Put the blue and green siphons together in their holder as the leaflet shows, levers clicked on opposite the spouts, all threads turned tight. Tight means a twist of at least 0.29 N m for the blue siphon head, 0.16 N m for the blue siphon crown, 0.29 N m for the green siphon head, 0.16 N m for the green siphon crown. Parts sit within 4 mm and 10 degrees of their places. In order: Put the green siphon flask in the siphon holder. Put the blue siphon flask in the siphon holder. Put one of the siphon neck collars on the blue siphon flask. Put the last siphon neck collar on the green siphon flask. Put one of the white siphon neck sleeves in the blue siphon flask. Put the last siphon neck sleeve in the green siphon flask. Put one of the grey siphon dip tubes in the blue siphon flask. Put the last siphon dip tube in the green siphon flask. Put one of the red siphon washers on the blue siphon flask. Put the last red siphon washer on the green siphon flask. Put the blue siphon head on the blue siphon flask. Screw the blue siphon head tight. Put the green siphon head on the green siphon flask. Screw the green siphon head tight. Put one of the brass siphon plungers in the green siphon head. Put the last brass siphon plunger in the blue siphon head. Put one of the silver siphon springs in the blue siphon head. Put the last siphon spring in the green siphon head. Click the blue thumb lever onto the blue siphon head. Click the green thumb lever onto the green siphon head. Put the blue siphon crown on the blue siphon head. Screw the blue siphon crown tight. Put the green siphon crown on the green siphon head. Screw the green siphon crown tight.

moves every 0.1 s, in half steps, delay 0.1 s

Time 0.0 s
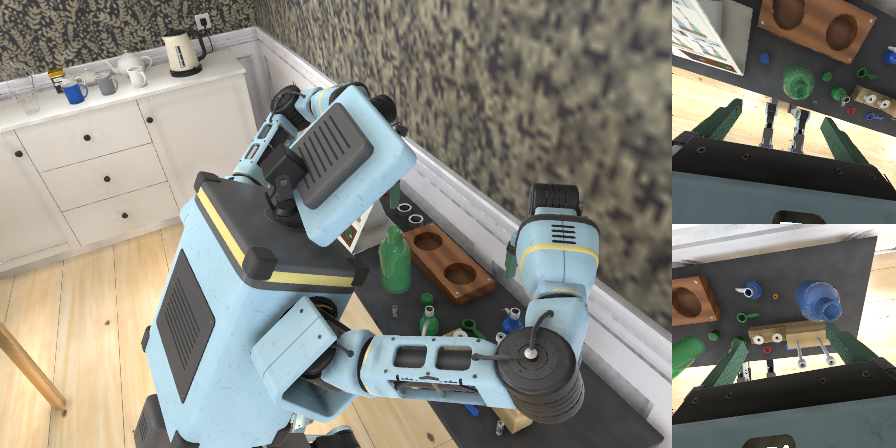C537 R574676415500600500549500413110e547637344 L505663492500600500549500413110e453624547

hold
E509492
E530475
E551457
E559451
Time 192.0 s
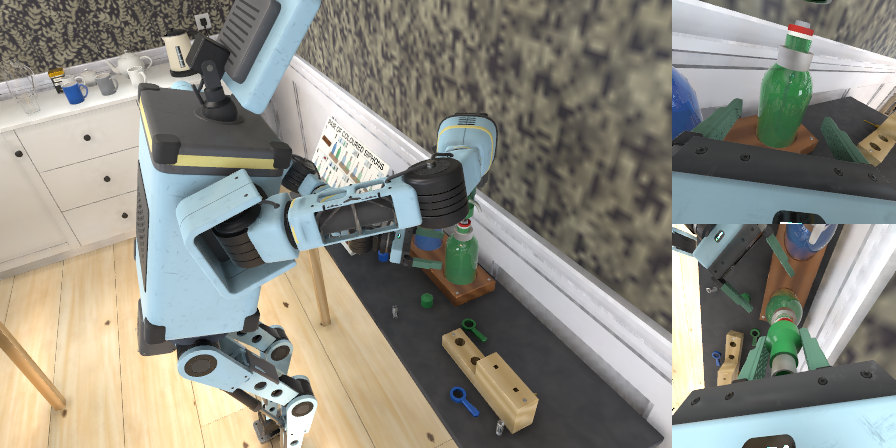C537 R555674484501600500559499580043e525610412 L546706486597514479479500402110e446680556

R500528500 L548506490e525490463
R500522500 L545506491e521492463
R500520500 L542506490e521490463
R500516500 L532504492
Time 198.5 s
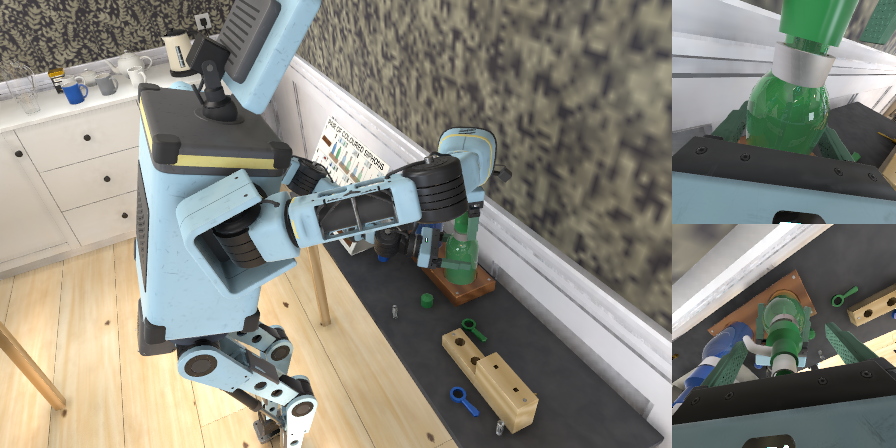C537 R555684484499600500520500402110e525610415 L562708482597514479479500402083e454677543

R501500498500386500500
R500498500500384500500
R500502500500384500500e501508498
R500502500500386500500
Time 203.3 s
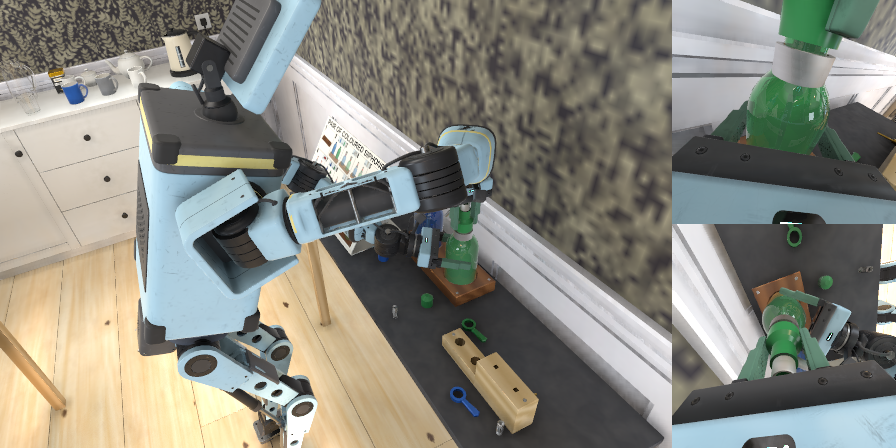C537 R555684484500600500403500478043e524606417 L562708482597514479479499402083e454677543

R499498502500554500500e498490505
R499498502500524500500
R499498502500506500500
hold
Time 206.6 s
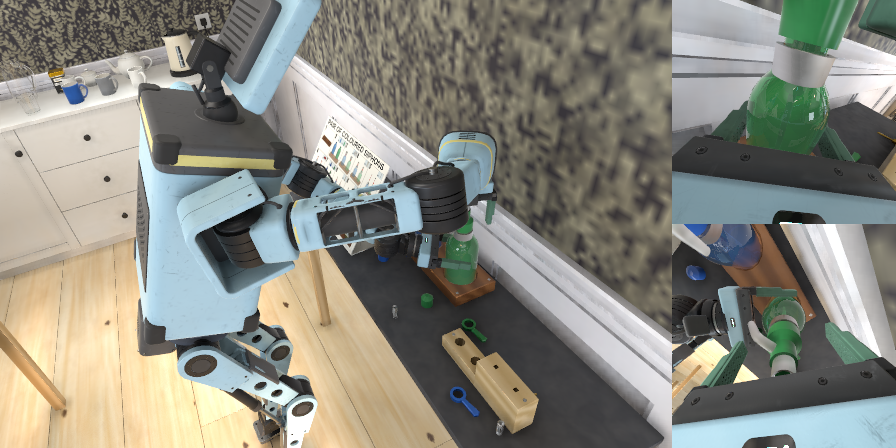C537 R555684484500600500599500514110e526615414 L562708482597514479479500402083e454677543

R500500500500388500500
R500500500500388500500e500502500
R500500500500398500500
R500500500500420500500
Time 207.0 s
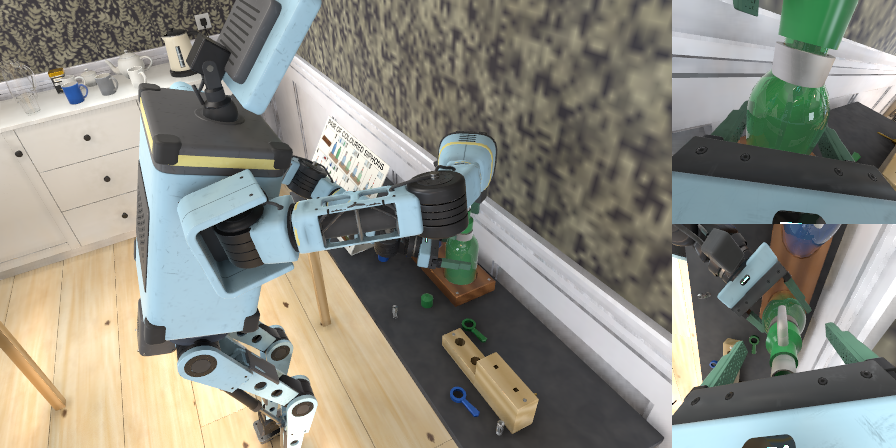C537 R555684484500600500554500584110e526616414 L562708482597514479479500402083e454677543

R498502499500448500460
R500500500501476498460
R500500500500494500460
R500500500500500500460
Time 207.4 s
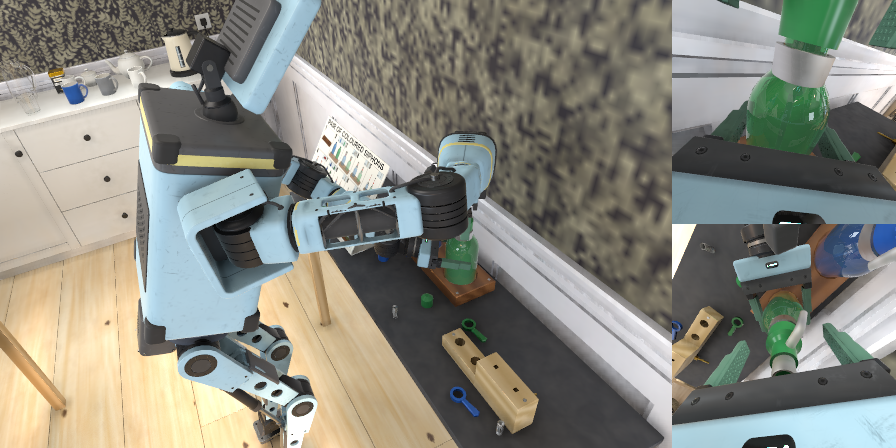C537 R555684484500600500516500599096e526616413 L562708482597513479479500402083e454677543

R500500500500502500460
R500500500500500500460
R500500500500500500460
R500500500500500500490
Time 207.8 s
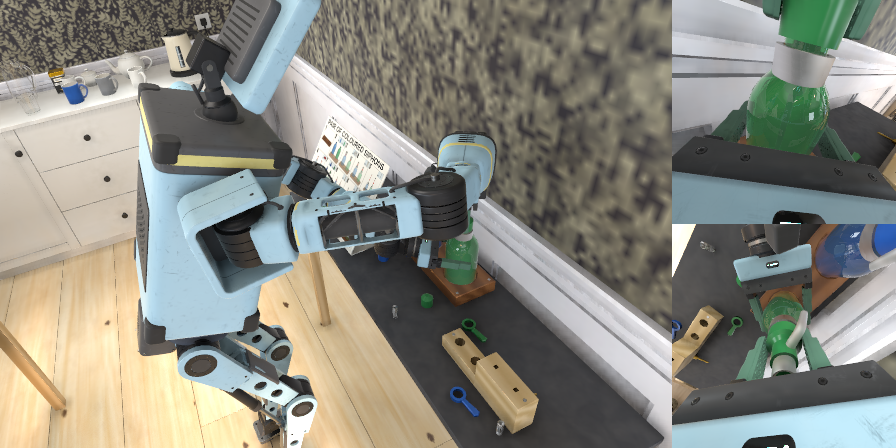C537 R555684484500600500516500599044e526617413 L562708482597514479479500402083e454677543

R500500500500514500490
R500500500500538500490
R500500500500568500500e499490502
R500500500500594500500
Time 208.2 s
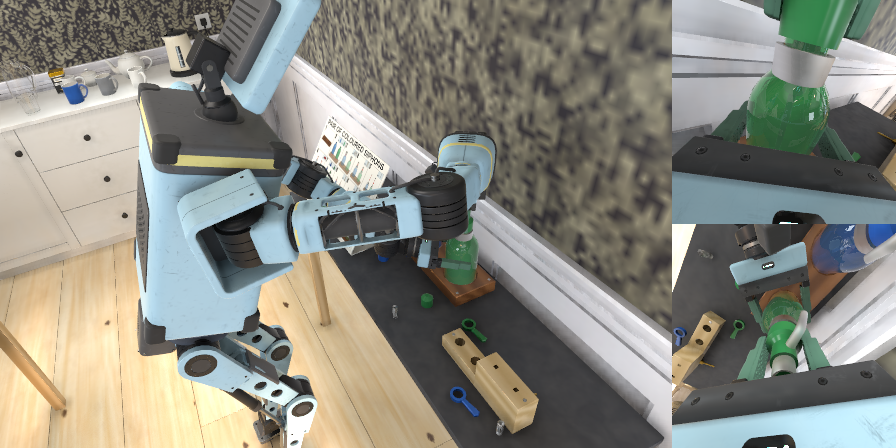C537 R555684484500600500528500596044e526617413 L562708482597513479479500402083e454677543

R500500500500606500500
R500500500500612500500e499492502
R500500500500614500500
R500500500500614500500e498490504
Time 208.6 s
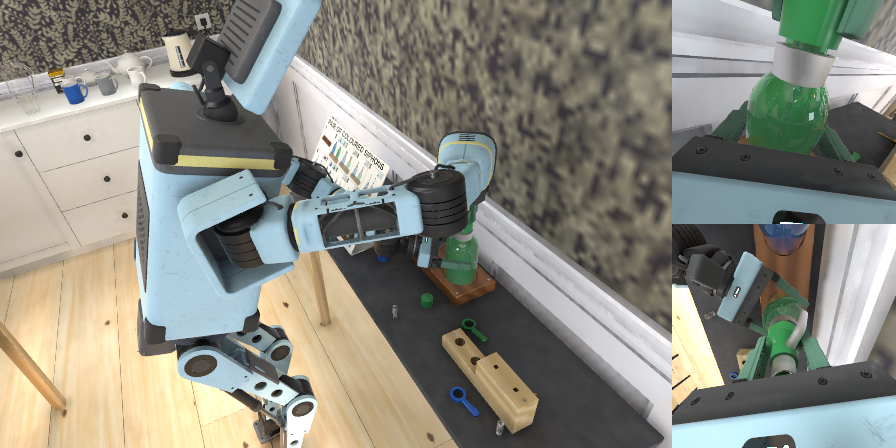C537 R555684484500600500586500551044e526615414 L562708482597514479479500402083e454677543

R500500500500612500500
R500500500500614500500e498490504
R500500500500612500500
R500500500500614500500e498486504
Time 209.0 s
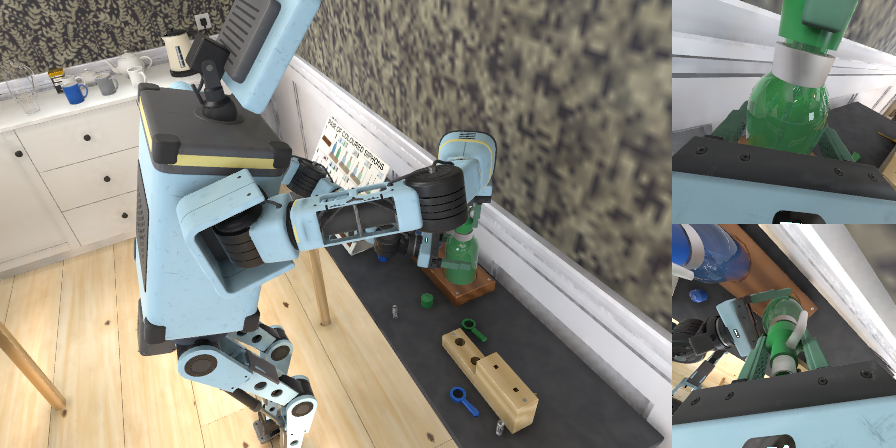C537 R555684484500600500595500470044e526613414 L562708482597513479479500402083e454677543

R500500500500614500500
R500500500500612500500
R500500500500612500500e499492502
R500500500500614500500
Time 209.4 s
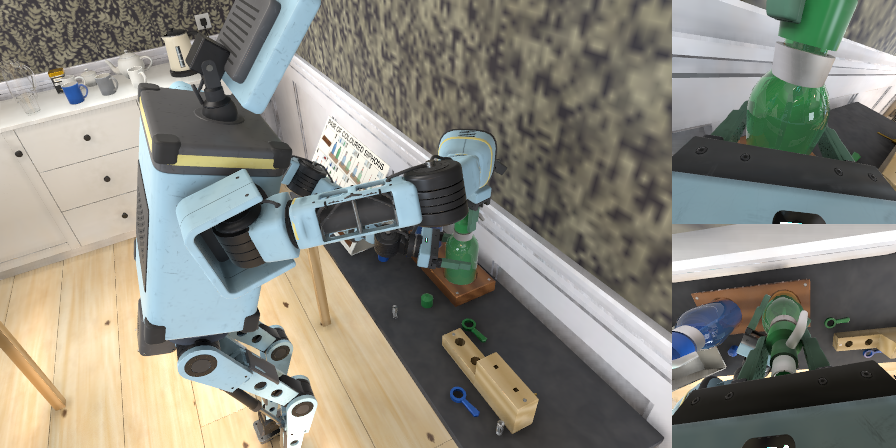C537 R555684484500600500541500409044e525611415 L562708482597513479479500402083e454677543

R500500500500612500500e498484505
R500498500500612500500
R499498502500612500500
R499498502500614500500e498488505
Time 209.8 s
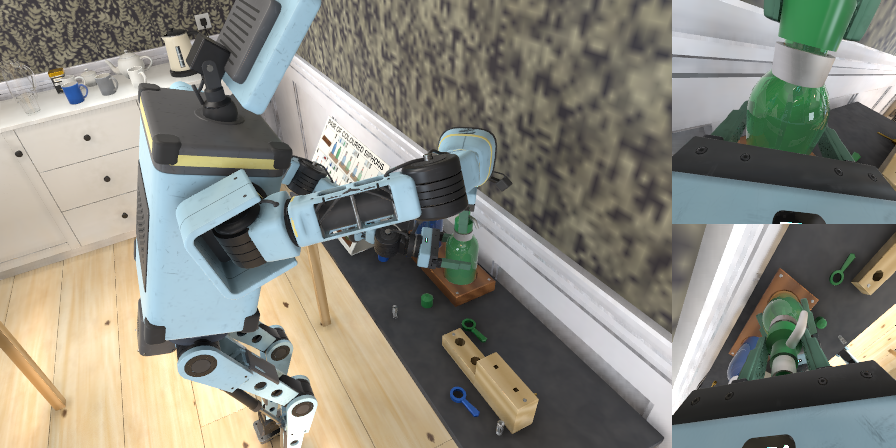C537 R555684484500600500460500408044e525609416 L562708482597513479479500402083e454677543

R499498502500614500500
R499498502500614500500e497484507
R500498500500602500500
R500498500500580500500
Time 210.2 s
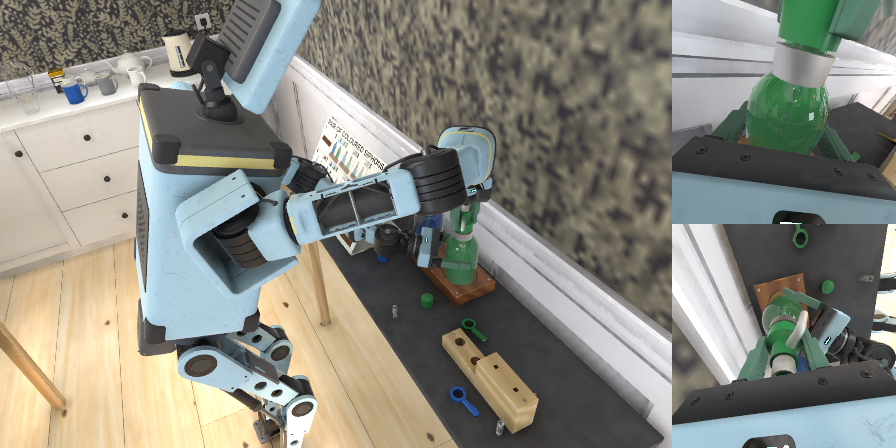C537 R555684484500600500405500469044e524606417 L562708482597513479479500402083e454677543

R500498500500554500500
R499498502
R499498502500506500500
hold
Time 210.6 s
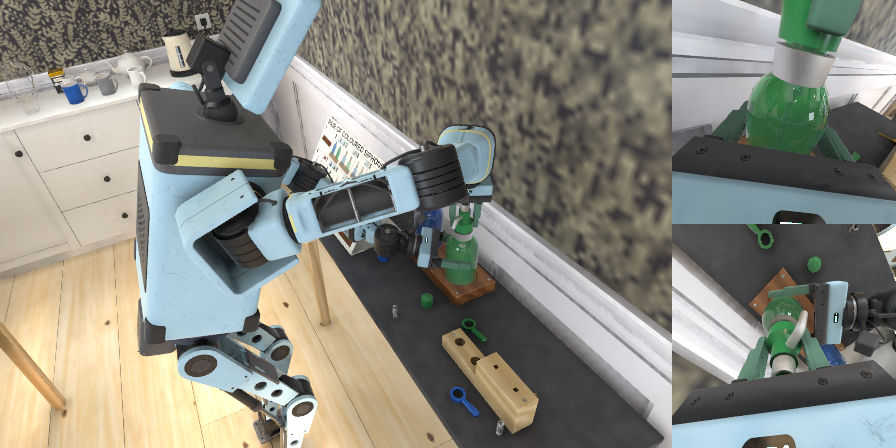C537 R555685484500600500401500510044e524605417 L562708482597513479479500402083e454677543

hold
R500498500500500500540
R500498500500500500540
R500498500500500500540
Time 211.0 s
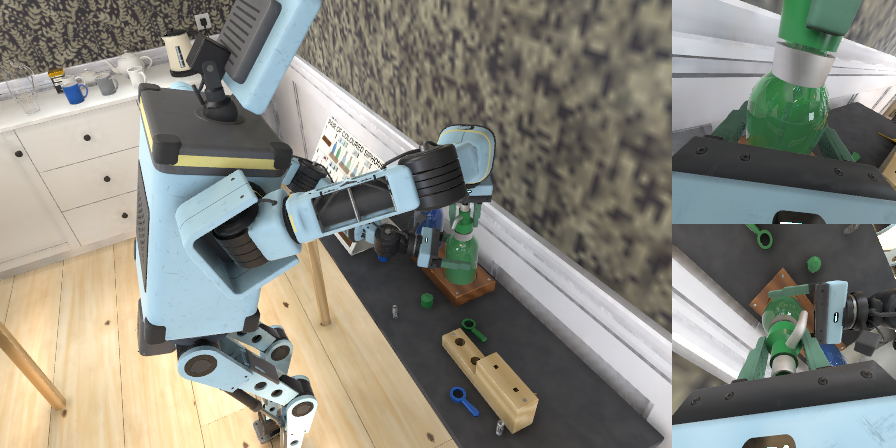C537 R555684484500600500401500511048e524605417 L562708482597513479479500402083e454677543

R500502500500500500540
R500502500500500500533
hold
hold
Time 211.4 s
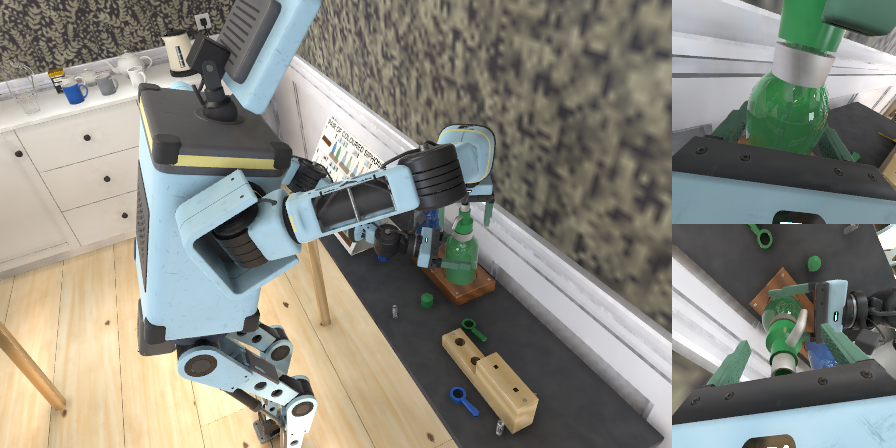C537 R555684484500600500401500511105e524605417 L562708482597513479479500402083e454677543

hold
R500500500500486500500e499496502
R500500500500460500500
R500500500500430500500
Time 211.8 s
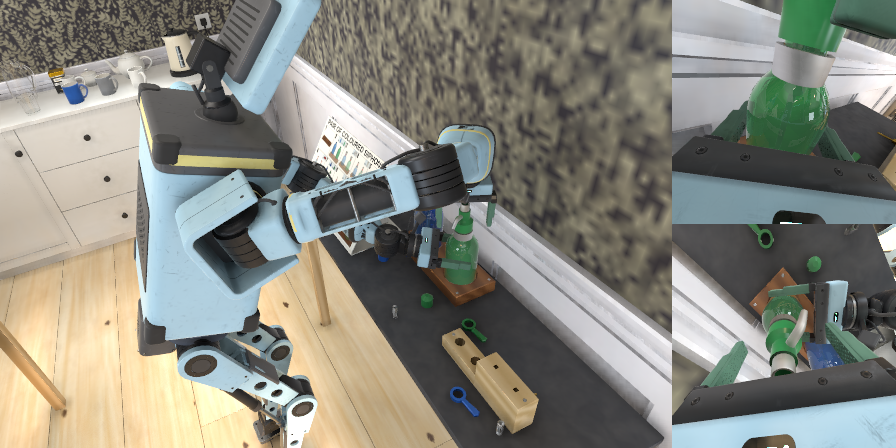C537 R555684484500600500400500507109e524605418 L562708482597513479479500402083e454677543

R499500497500404500500e503510497
R499500497500390500500
R500500500500386500500
R500502500500386500500e503514497
